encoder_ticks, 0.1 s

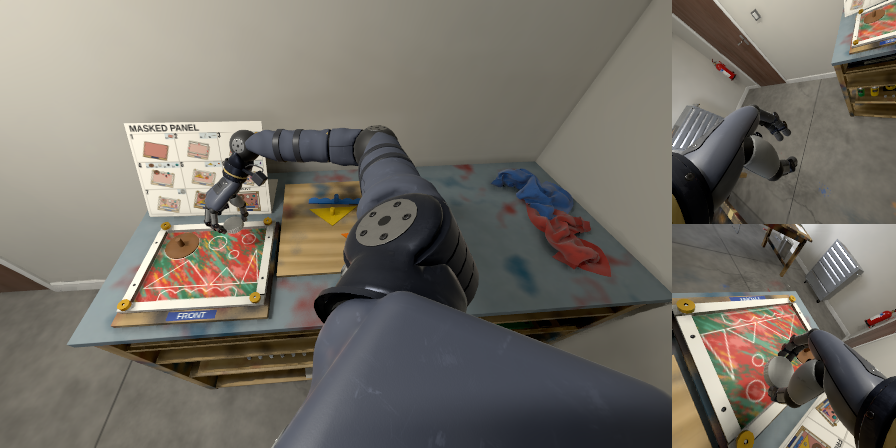R joints 53 68 -60 85 107 -61 -56, 529 -364 985, -1 0 -100, 48 88 0, 47, tips 15 14 124, 24 76 125, 7 76 125, -10 42 56, -22 42 51. L joints 72 108 -50 110 112 -73 -14, 375 481 1242, 0 0 -100, -94 34 0, 34, tips 15 -22 124, 24 -72 126, 6 -71 125, -10 -40 66, -22 -39 60. Torso joints 789. Base. Head -66 49. Camera 82 -71 1498, 27 -60 -75, -91 -41 0
2653,2816,1369,3019,3270,1352,1414,47,15,14,124,24,76,125,7,76,125,-10,42,56,-22,42,51,2866,3276,1481,3296,3327,1213,1892,34,15,-22,124,24,-72,126,6,-71,125,-10,-40,66,-22,-39,60,789,0,0,2048,1297,2605

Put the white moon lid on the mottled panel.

2700,2716,1347,2921,3218,1357,1447,32,16,25,123,23,69,124,7,71,124,-11,43,56,-22,42,51,2867,3276,1482,3296,3329,1211,1892,34,15,-22,124,24,-72,126,6,-71,125,-10,-40,65,-21,-39,60,788,0,0,2048,1297,2605
